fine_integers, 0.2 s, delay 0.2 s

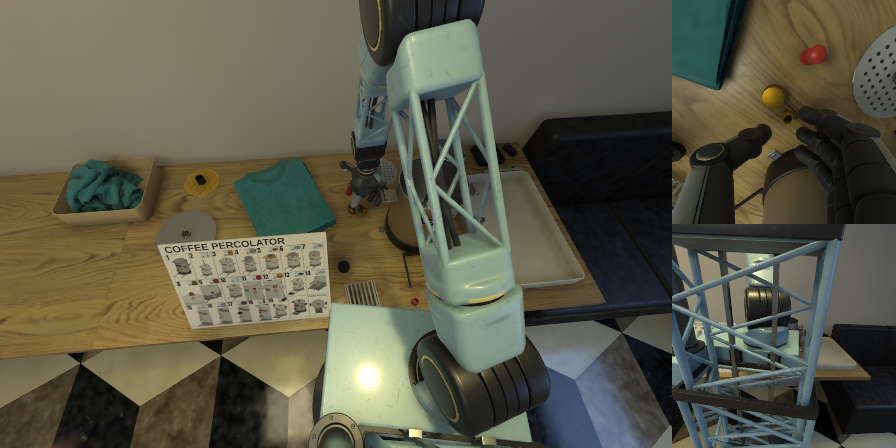R 603 156 70, 0 -6 -100, 81 -59 4, 32, tips 0 -29 176, 30 27 178, 0 27 178, -30 27 178. Base. Camera 7 209 925, 50 4 -86, 8 -100 0
60335,15615,6977,27479,13952,-391,3235,0,-2892,17574,3034,2692,17793,0,2673,17803,-3034,2706,17786,0,0,0

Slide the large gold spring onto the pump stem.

60954,15291,5985,26228,16366,-419,3233,0,-2929,17570,3034,2707,17788,0,2689,17797,-3034,2721,17781,-3,0,1
